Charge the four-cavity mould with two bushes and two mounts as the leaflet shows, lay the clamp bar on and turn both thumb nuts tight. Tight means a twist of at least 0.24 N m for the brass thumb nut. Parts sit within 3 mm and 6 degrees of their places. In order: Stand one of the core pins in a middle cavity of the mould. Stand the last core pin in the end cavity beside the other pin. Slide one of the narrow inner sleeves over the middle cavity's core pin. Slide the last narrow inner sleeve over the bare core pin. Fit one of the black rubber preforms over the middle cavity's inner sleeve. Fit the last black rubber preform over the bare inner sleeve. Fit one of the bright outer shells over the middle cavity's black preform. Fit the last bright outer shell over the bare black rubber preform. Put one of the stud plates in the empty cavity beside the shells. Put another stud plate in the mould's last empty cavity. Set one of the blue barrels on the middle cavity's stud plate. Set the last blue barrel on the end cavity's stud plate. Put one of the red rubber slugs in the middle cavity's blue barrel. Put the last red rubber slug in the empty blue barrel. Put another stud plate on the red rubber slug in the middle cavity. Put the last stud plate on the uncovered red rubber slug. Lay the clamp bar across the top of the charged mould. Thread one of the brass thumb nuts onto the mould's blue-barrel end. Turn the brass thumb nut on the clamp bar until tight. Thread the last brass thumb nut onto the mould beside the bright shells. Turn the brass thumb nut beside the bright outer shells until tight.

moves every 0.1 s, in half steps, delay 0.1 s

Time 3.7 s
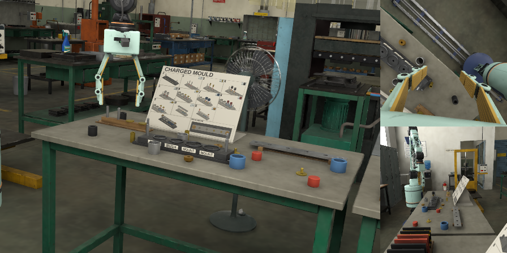C513 R441575644500600498401500483112e359405646

R482514607506468501500
R484514607506468503489
R484514607506470503500
R484516609506470501490
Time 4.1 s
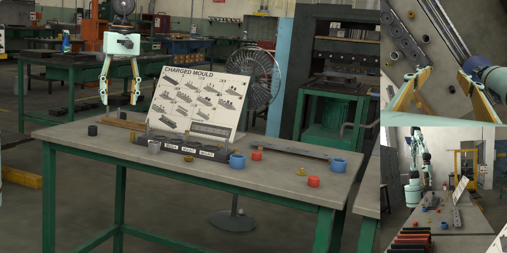C513 R437578667500600498408499461092e359405656

R484516609506470501500
R484514609506470501489
R486514609506470501500
R484514607506470503489
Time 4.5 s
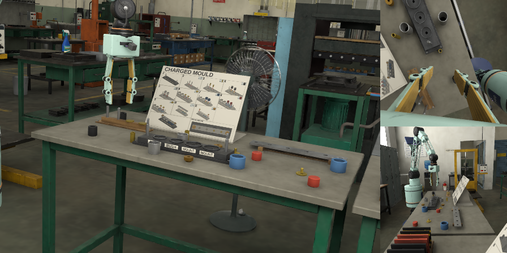C513 R434581690501600498419499441072e361406666

R484516607506468503500
R486514609506470501489
R484514609506470501500
R484516607506470501489
